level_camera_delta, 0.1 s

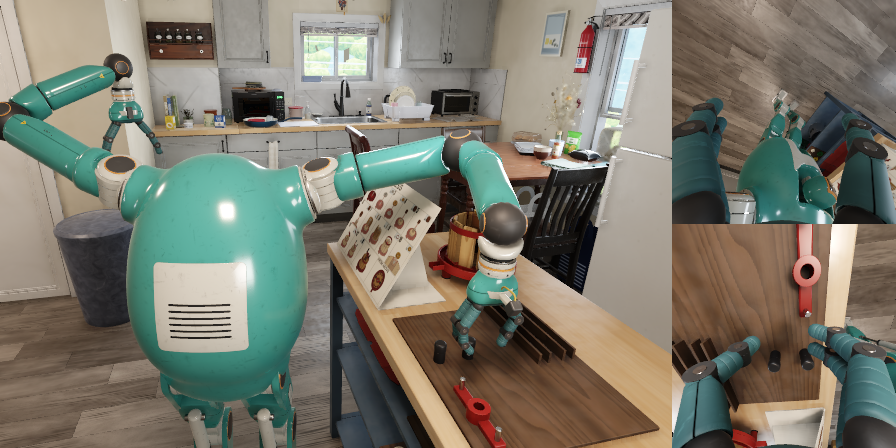R 278 491 670, 0 100 1, -98 0 -19, 53, tips 0 -36 145, 12 34 146, -12 35 146. L -591 267 1255, 1 100 0, 76 0 65, 126, tips 0 75 145, 12 -74 147, -12 -74 147. Base. Camera 605, 0 36 93, 100 -1 0

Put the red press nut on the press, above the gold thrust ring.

R486513454500498500499t500500500i500500500m500500500 L500500500500500500500
